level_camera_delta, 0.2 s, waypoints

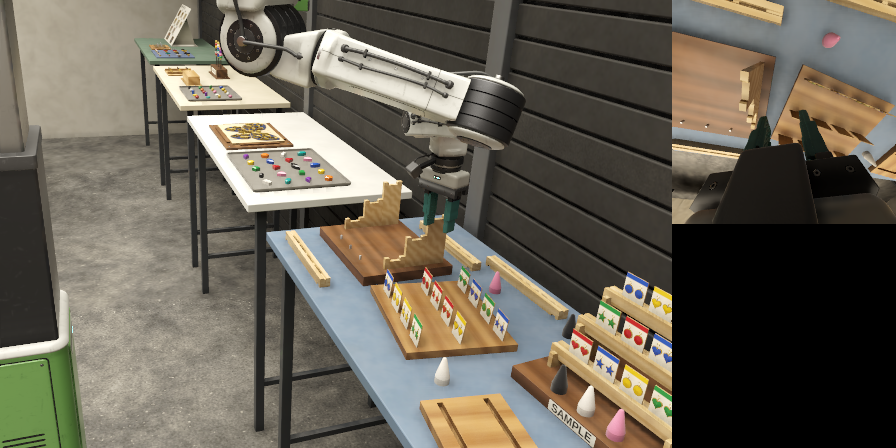R 250 519 1289, 0 100 0, 69 0 -72, 42. Base. Camera 671, 2 38 92, 100 -5 0

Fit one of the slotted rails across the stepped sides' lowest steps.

R528508484500481500500 B500500500
